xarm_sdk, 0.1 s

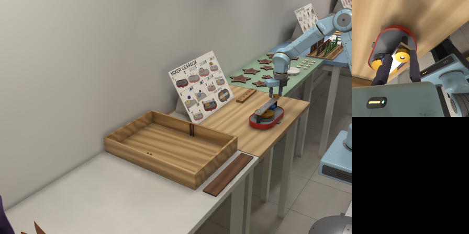R 500 -72 955, 0 0 -100, -63 -78 1, 40. Base. Camera -121 1568 1702, 56 -70 -46, -79 -61 -4
arm.set_servo_cartesian([500.0, -72.3, 955.3, 179.7, 0.0, -39.0])
arm.set_gripper_position(470)
base.move(0.0, 0.0, 0.0)

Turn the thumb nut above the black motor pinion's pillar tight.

arm.set_servo_cartesian([501.6, -73.0, 955.2, 179.7, 0.0, -36.5])
base.move(0.0, 0.2, 0.0)
